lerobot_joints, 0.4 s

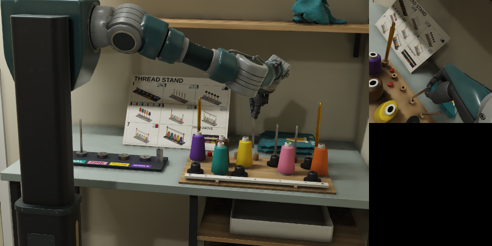R joints 33 64 -26 62 96 -56 -45, 571 -508 182, 7 5 -100, 93 37 8, 0, tips 15 38 124, 16 56 125, 7 45 63, -10 43 56, -22 41 51. Torso joints 832. Base. Camera -1160 -483 602, 96 13 -26, 14 -99 2
{"j1.pos": 32.8, "j2.pos": 64.3, "j3.pos": -26.5, "j4.pos": 62.3, "j5.pos": 95.8, "j6.pos": -56.0, "j7.pos": -45.4, "grip.pos": 0, "thumb_x.pos": 15.3, "thumb_y.pos": 38.0, "thumb_z.pos": 124.0, "index_x.pos": 16.1, "index_y.pos": 55.7, "index_z.pos": 125.4, "middle_x.pos": 6.6, "middle_y.pos": 44.8, "middle_z.pos": 62.9, "ring_x.pos": -10.1, "ring_y.pos": 43.2, "ring_z.pos": 55.7, "little_x.pos": -21.8, "little_y.pos": 41.4, "little_z.pos": 50.9, "t1.pos": 832.3, "forward.pos": 0.0, "left.pos": 0.0, "turn_left.pos": 0.0}

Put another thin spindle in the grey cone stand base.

{"j1.pos": 28.1, "j2.pos": 71.6, "j3.pos": -26.7, "j4.pos": 83.8, "j5.pos": 90.8, "j6.pos": -52.3, "j7.pos": -25.2, "grip.pos": 0, "thumb_x.pos": 16.9, "thumb_y.pos": 48.8, "thumb_z.pos": 120.2, "index_x.pos": 17.6, "index_y.pos": 45.0, "index_z.pos": 121.5, "middle_x.pos": 6.6, "middle_y.pos": 44.8, "middle_z.pos": 63.3, "ring_x.pos": -10.2, "ring_y.pos": 43.5, "ring_z.pos": 55.5, "little_x.pos": -21.4, "little_y.pos": 41.4, "little_z.pos": 50.9, "t1.pos": 832.3, "forward.pos": 0.0, "left.pos": 0.0, "turn_left.pos": 0.0}
